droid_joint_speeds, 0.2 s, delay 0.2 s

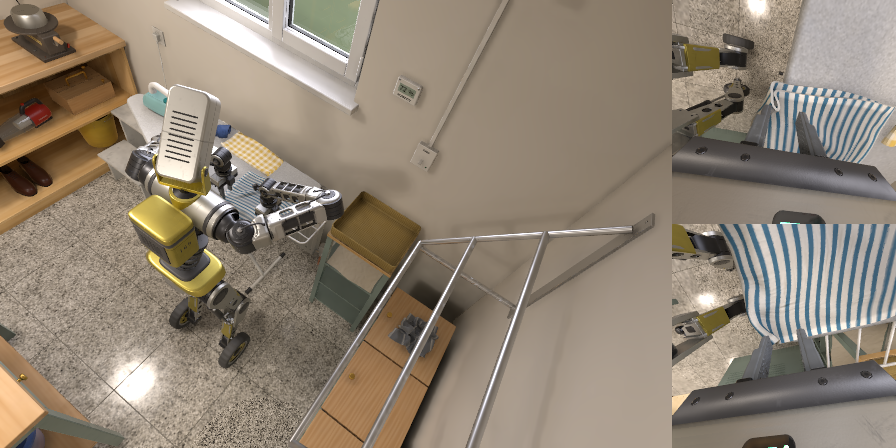R joints 105 35 -121 130 -96 65 4, 308 -116 939, 2 0 -100, 100 -1 2, 36. L joints 50 38 -64 130 -116 108 171, 308 119 939, 2 0 -100, 100 0 2, 36. Torso joints 461. Base. Camera -404 -664 2195, 56 20 -80, 54 -82 18

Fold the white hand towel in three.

[-0.03, -0.07, 0.09, -0.58, 0.32, 0.07, -0.57, 0.68, 0.29, -0.07, -0.03, -0.56, 0.20, -0.09, -0.33, 0.68, -0.003, 0.000, 0.000, 0.00]
